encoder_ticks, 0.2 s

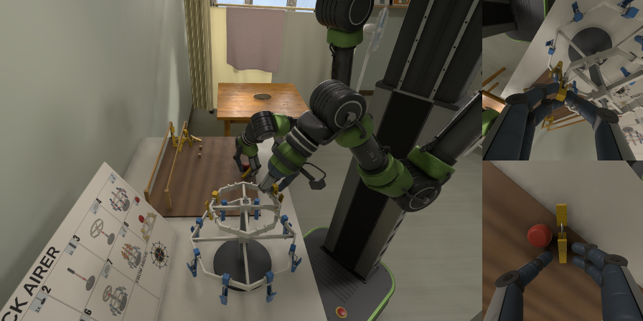R joints 10 -21 124 -38 -90 -112, 325 -333 34, -3 1 -100, -13 99 1, 28, tips 0 -23 146, 12 22 147, -12 22 147. L joints -26 19 119 0 -100 -146, 504 -42 255, -10 -35 -93, 99 0 -11, 2, tips 0 10 145, 12 -13 146, -12 -4 145. Torso joints 640. Base. Camera 869 262 662, -53 -61 -58, -77 64 3
2162,1811,3457,1618,1018,770,28,0,-23,146,12,22,147,-12,22,147,1751,2269,3401,2044,914,393,2,0,10,145,12,-13,146,-12,-4,145,640,0,0,2048

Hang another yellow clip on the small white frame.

2163,1808,3445,1618,1033,780,28,0,-23,146,12,23,147,-12,22,147,1749,2263,3391,2035,922,401,0,0,8,144,12,-8,145,-12,-4,145,640,0,0,2048
